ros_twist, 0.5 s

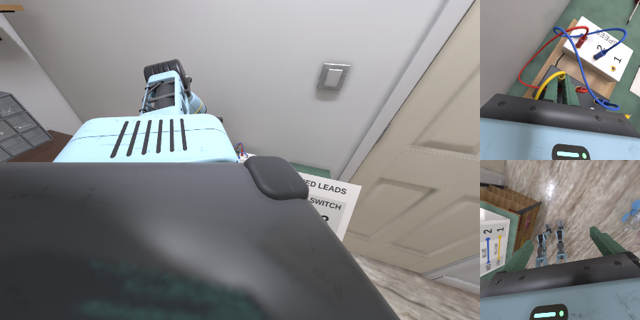R 389 -187 361, 0 0 -100, 0 -100 0, 110. L 219 752 85, 57 -17 -80, -28 -96 0, 10. Base. Head 72 42. Camera 86 79 610, 23 71 -67, 95 -31 0

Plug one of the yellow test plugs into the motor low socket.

right_twist: {linear: {x: 0.000, y: 0.000, z: 0.000}, angular: {x: 0.00, y: 0.00, z: 0.00}}
right_gripper: {position: 0.110}
left_twist: {linear: {x: 0.003, y: -0.001, z: -0.031}, angular: {x: 0.01, y: 0.05, z: 0.01}}
left_gripper: {position: 0.000}
cmd_vel: {linear: {x: 0.000, y: 0.000}, angular: {z: 0.000}}
head: {pan: 0.00, tilt: 0.00}
